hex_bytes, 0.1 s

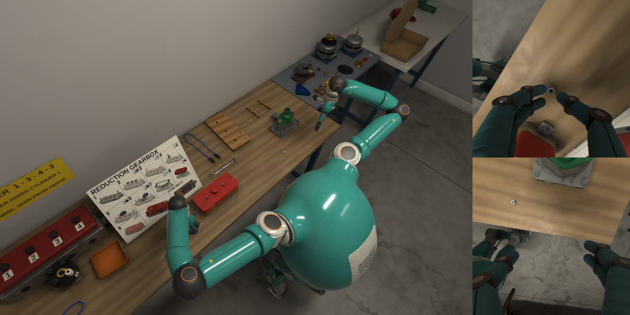R 449 992 950, -1 100 0, 56 1 83, 101, tips 0 -60 145, 12 58 146, -12 59 146. L -185 1155 448, 4 100 -1, -98 4 19, 15, tips 0 16 145, 12 -16 146, -12 -16 147. Base. Camera 1195, 2 81 59, 100 -2 0

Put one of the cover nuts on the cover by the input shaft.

8008008008008008003228008008008008008008008008007FE7FE8158007F7721E01800800800800800800800800800800800800
